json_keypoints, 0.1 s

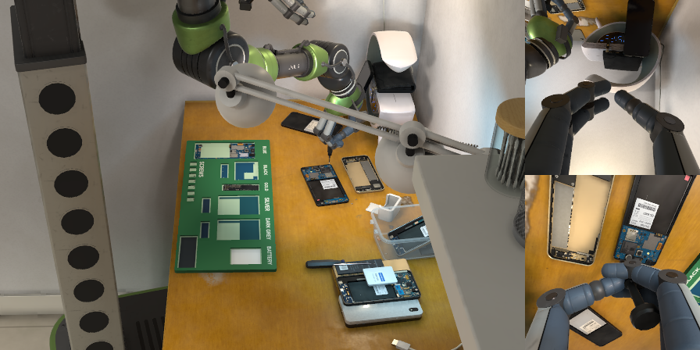R 462 -2 55, -12 -1 -99, -96 -27 11, 0, tips 0 4 125, 12 -2 128, -12 3 128. L 438 165 302, 71 -29 -64, 35 94 -4, 4, tips 0 11 146, 12 -10 147, -12 -10 147. Base. Camera -116 -1398 1054, 23 78 -58, 96 -28 0
{"right": {"points": [476.3, -1.2, 174.7, 471.9, 0.3, 54.4, 452.8, -5.2, 56.6], "thumb": [0.0, 4.2, 124.8], "index": [11.5, -1.9, 128.2], "middle": [-11.5, 3.0, 127.8]}, "left": {"points": [353.0, 200.3, 379.0, 442.7, 176.5, 302.0, 434.2, 153.8, 302.9], "thumb": [0.0, 10.9, 145.7], "index": [11.5, -10.3, 146.7], "middle": [-11.5, -10.3, 146.5]}, "base": [0.0, 0.0, 0.000]}

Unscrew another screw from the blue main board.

{"right": {"points": [475.0, -1.2, 180.0, 470.6, 0.3, 59.7, 451.5, -5.2, 62.0], "thumb": [0.0, 17.9, 112.1], "index": [11.5, -15.9, 118.5], "middle": [-11.5, -8.5, 120.2]}, "left": {"points": [352.9, 200.4, 378.9, 442.7, 176.7, 301.9, 434.0, 153.8, 302.8], "thumb": [0.0, 11.7, 146.2], "index": [11.5, -10.8, 146.6], "middle": [-11.5, -10.4, 146.5]}, "base": [-0.1, 0.0, 0.000]}
